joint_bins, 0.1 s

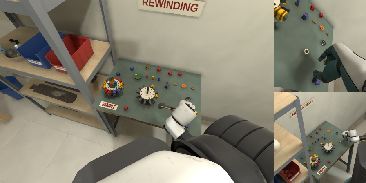R joints -34 20 128 -21 -82 62, 219 -381 876, -12 -10 -99, 64 -77 0, 18, tips 15 24 124, 16 70 125, 6 44 74, -10 41 66, -22 39 60. Torso joints 437. Base. Head -25 55. Camera 54 -34 1529, 52 -24 -82, -42 -91 0

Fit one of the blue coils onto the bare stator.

126 124 123 120 128 126 49 128 128 128 128 128 128 128 128 128 128 128 128 128 128 128 128 128 128 128 128 128
